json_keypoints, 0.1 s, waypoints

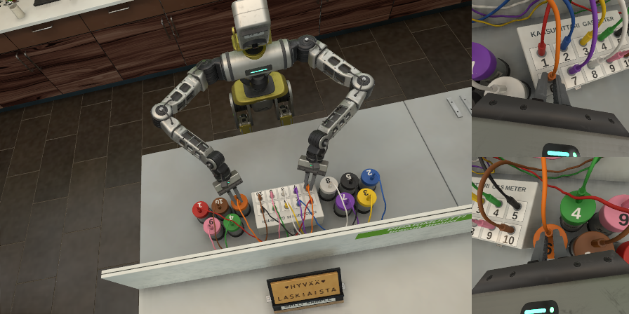R 599 -201 118, 58 23 -79, 37 -93 0, 12. L 596 96 118, 53 -30 -79, -49 -87 0, 12. Base. Camera 1112 -72 1351, -50 -7 -86, 14 98 -17
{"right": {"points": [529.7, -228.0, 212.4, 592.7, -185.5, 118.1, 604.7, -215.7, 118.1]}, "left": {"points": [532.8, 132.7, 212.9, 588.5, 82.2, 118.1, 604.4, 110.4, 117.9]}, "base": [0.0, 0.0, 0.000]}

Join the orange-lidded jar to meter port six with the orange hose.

{"right": {"points": [528.1, -228.0, 216.9, 593.8, -191.1, 123.0, 601.4, -210.1, 123.1]}, "left": {"points": [530.7, 133.1, 216.2, 590.2, 87.5, 121.9, 600.2, 105.3, 121.9]}, "base": [0.0, 0.0, 0.001]}
